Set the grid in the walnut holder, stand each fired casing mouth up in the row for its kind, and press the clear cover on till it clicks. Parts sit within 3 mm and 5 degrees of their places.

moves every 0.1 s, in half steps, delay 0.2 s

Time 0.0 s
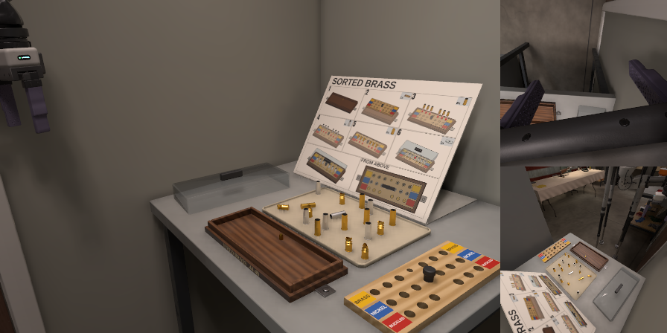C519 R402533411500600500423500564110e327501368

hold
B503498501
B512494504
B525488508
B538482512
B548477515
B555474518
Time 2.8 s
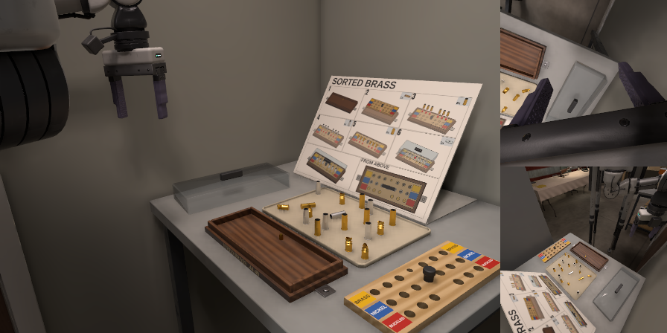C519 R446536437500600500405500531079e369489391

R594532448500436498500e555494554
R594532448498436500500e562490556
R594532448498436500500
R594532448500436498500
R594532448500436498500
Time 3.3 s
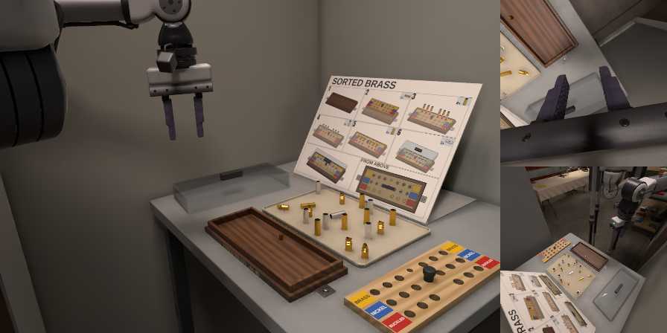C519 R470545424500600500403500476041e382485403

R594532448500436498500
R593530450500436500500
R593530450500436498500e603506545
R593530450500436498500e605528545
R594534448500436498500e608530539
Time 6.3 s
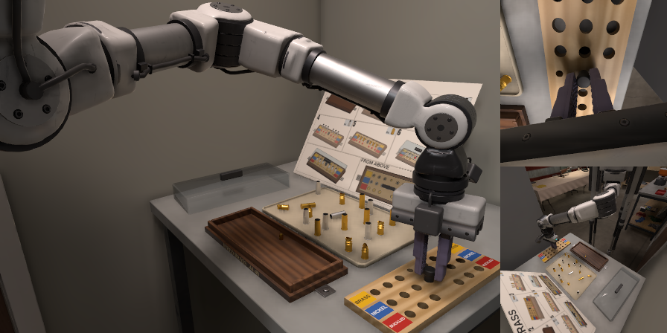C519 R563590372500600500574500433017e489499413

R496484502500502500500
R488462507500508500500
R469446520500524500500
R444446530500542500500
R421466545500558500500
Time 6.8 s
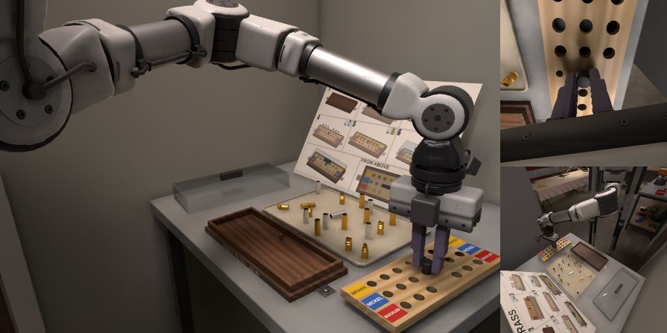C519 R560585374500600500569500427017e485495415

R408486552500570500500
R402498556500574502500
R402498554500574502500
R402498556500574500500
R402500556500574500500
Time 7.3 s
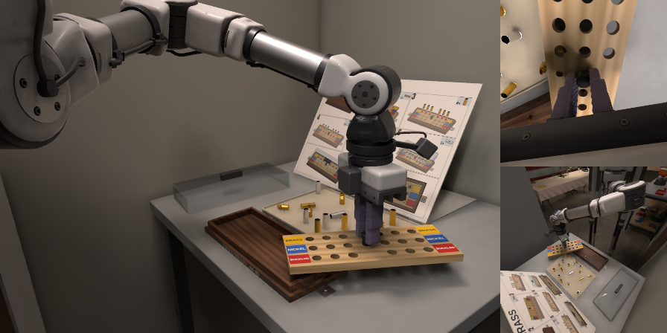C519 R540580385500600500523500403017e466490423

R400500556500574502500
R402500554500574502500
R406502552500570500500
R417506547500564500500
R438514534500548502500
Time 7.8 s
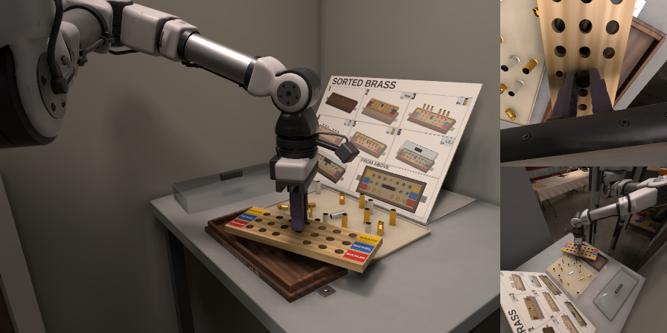C519 R515580399500600500458500409017e437488426

R463520522500530502500
R483516511502514500500
hold
hold
hold
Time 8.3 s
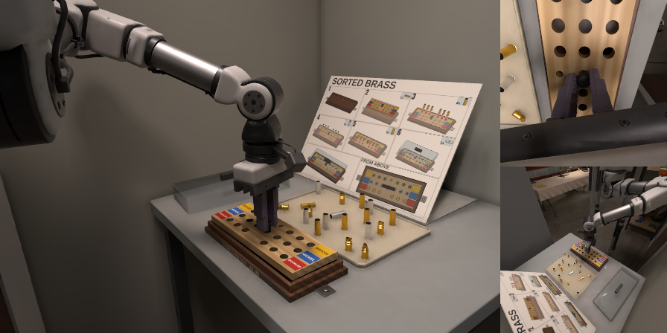C519 R503584405500600500433501426017e422488424

R500498500
R498498500500502500500
hold
R500498500500502500500
R500502500
R500506500
R500510500
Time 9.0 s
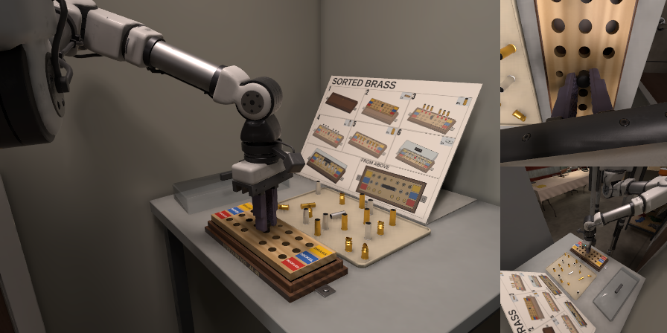C519 R503584405500600501432501427017e422488424

R500510500
R500512500
R500512502
R500514502
R500500502
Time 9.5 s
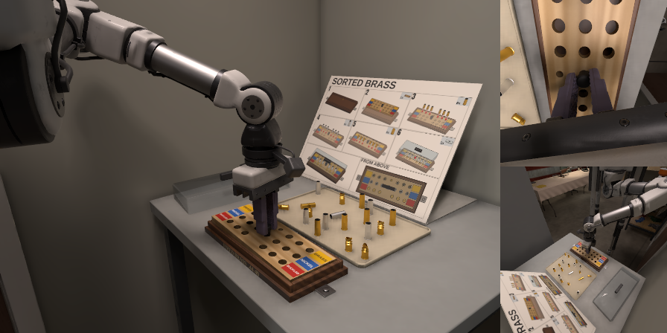C519 R503586405500600501432501427017e422489425

hold
hold
R498500502500500500500
hold
hold
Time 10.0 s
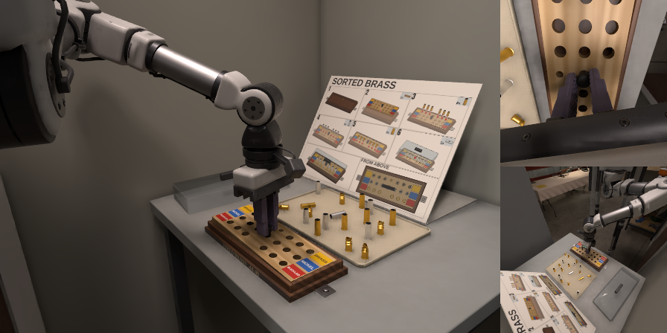C519 R503586405500600500432501427017e422489425

R496488502
R496478502
hold
hold
R500498500
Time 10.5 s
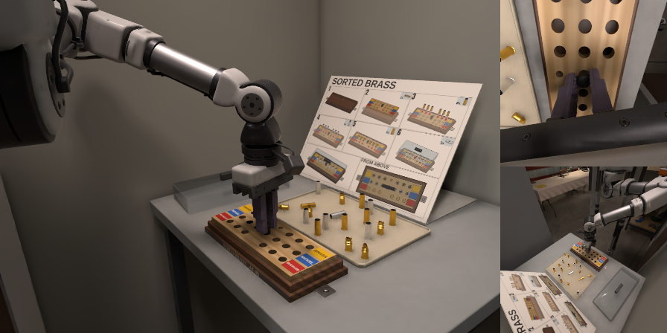C519 R502584405501600500432501427017e421488424

hold
hold
hold
R500498500500500502500
R500498500502500504500
R500500500502500506500
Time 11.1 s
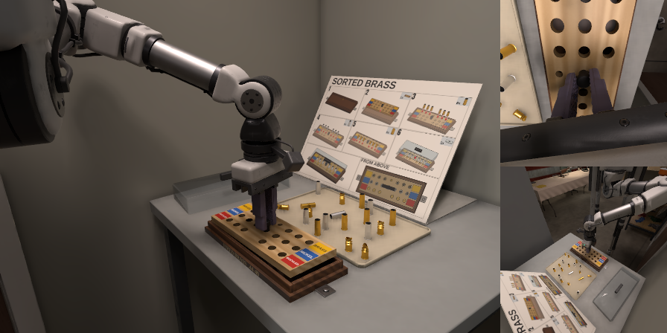C519 R502583405500600500432501427017e421488424

R500506500
R500510500
R500512500
R500512500
R500512500
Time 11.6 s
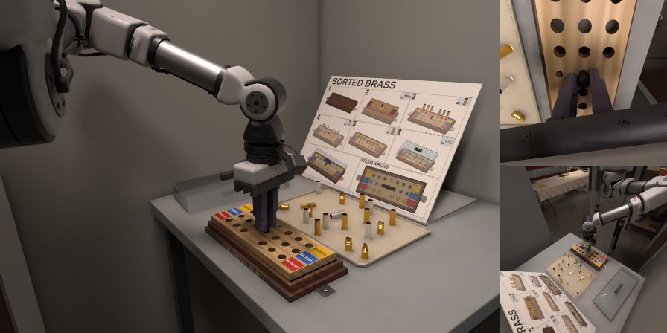C519 R502584405497600501432499427017e424488425

R500512502500500500500
R498512502
R500496502
hold
R500492500
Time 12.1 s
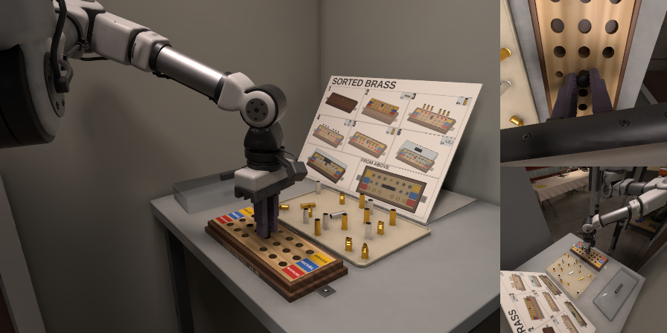C519 R503587405498600501431499427017e424489425

hold
hold
hold
R498486500
R500474500
R500478500
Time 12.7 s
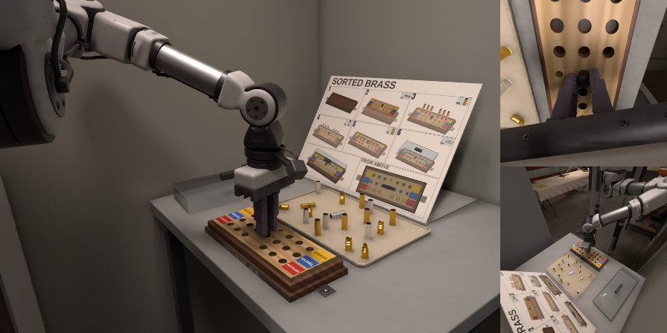C519 R503586405498600501431499427017e424489425

R500490500
hold
hold
hold
R500500500502500502500
R500502498
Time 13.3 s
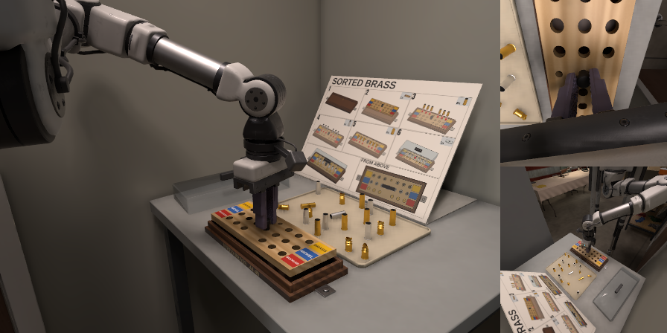C519 R502582405498600501431499427017e423487424

R500506498
R500510500
R500512500
R500512500
R500510500
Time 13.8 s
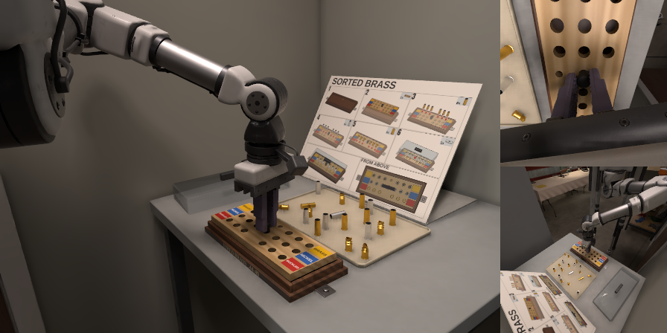C519 R502585405497600502431499427017e425488425

R500510500
R500512500
R500512502
R500498500
hold
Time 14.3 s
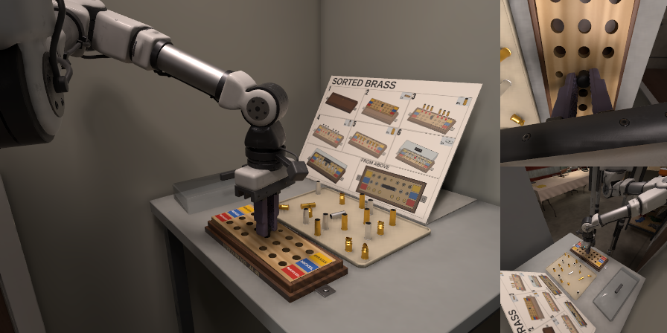C519 R502587405497600502431499427017e425489425

hold
R500500500
hold
hold
R500484500
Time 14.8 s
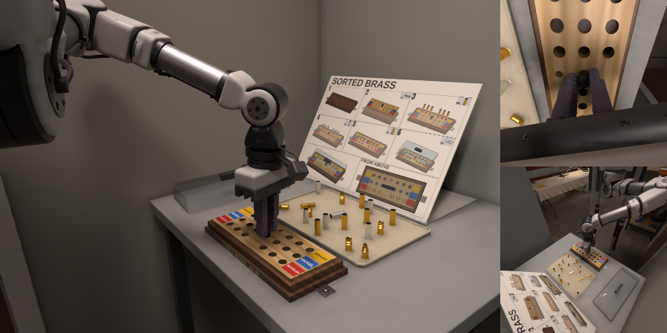C519 R503586405497600502431499427017e425488425

R500474500
R500478500
hold
hold
hold
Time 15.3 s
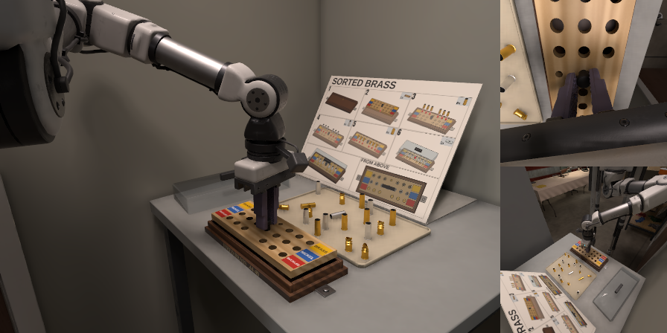C519 R503583405497600502431499427017e424486424

hold
R500500502
R500502502
R500506500
R500510500
R500512500
R500510500
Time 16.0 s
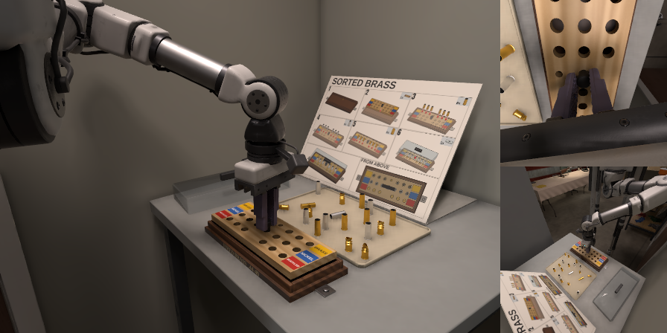C519 R503584405497600502431499427017e425487424

R500510500
R500512500498500500500
R500512500
R500510500
hold
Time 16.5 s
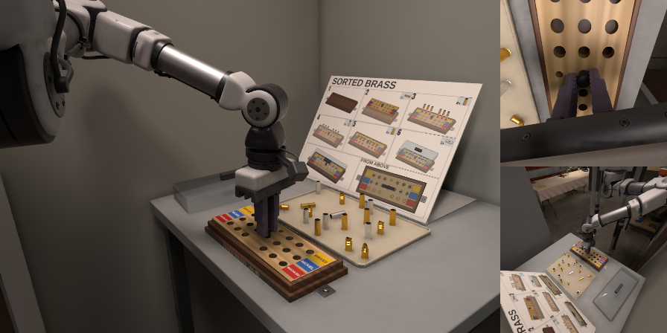C519 R503587405497600501431499427017e425489425

hold
R500502500500500500513
hold
hold
hold
R500498500
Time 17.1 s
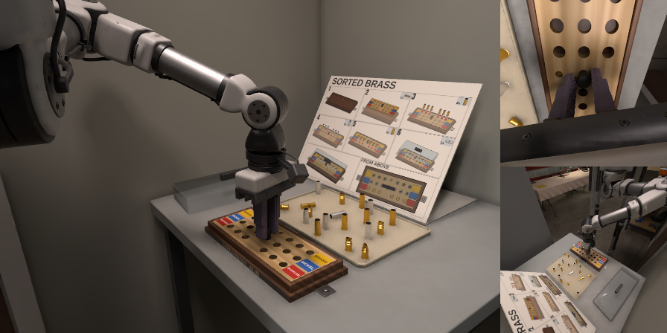C519 R503588405497600501431498427028e425490425

R500482500
R502464504502498502500
R513462519504486504500
R526470538507474509492
R538486561509460513500
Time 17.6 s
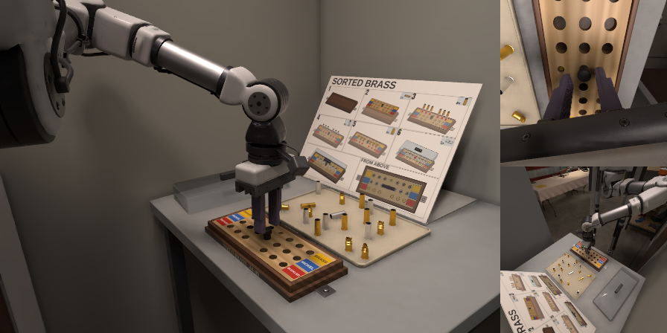C519 R503583406496600502432498426030e425487425

R549494575511450517500
R553500584511444521500
R555500584511444523500
R555500584509446523500
R555500582507446522500
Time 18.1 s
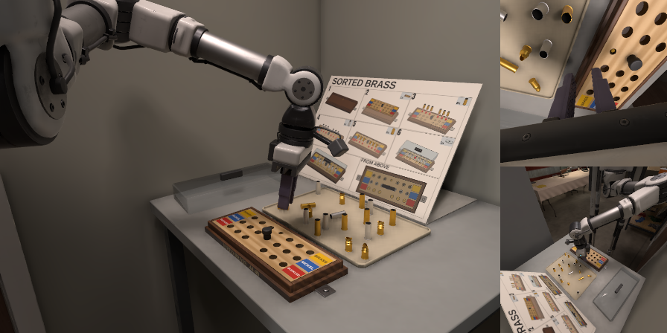C519 R514580423480598505467498406022e440486426

R551502580503446522500
R549506575501450520500
R538518561501462516500
R525532540501474512500
R513542521
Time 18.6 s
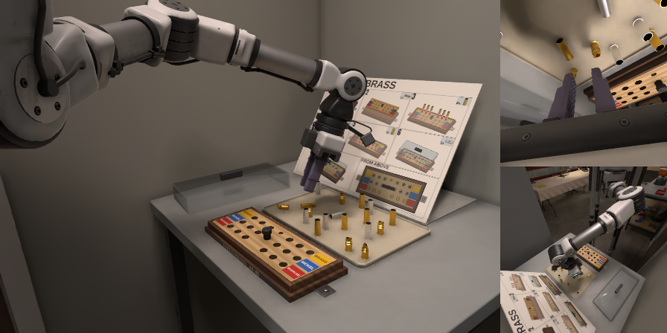C519 R527581443462592494513499401022e465495424

R503542508500496502500
R500528502
hold
hold
hold
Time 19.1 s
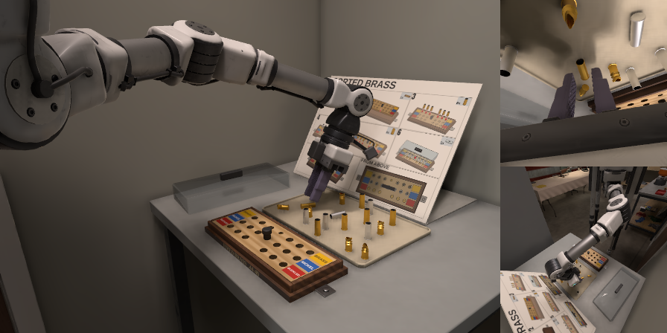C519 R529589447458590490522499402022e474505421

R498508500
R496518502
R496524502
R500520502500500500485
R502512500
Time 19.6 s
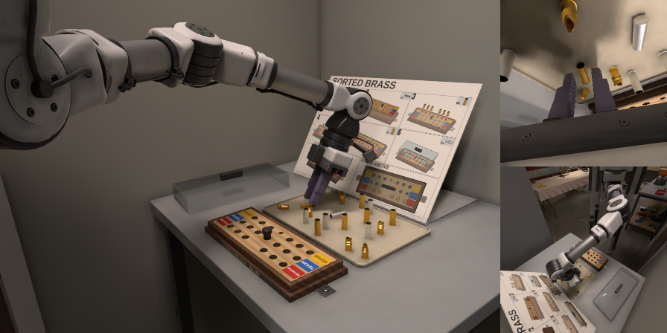C519 R528592447458590490521500402022e474506421

hold
hold
hold
hold
R498496500
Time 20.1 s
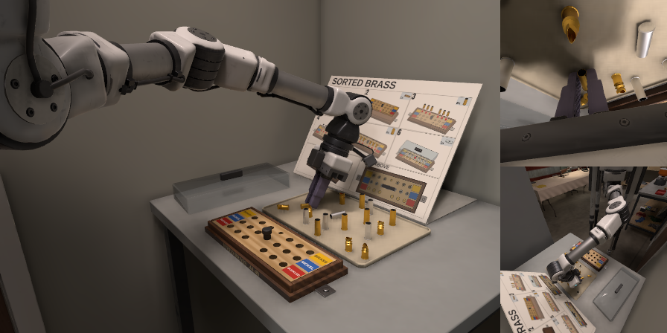C519 R529594447458590490521500402010e475507421

R498476498502502496500
R494452496503504490500
R483436491504510474500
R467438484507518458500
R455456477506526442500
R452478471504530432500
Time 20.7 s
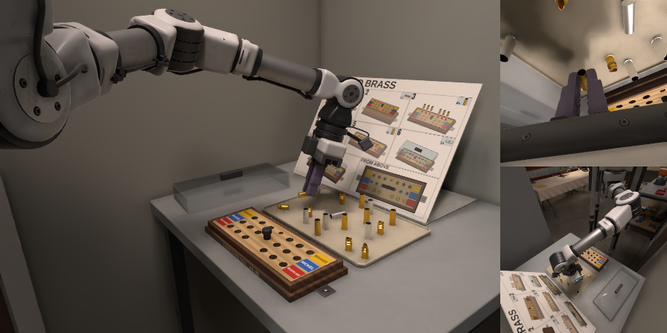C519 R527584446469595495516500401010e466499424

R450494469499530428500
R450498467495530427500
R450500467493530427500
R450500469489532427500
R450500471485532429500
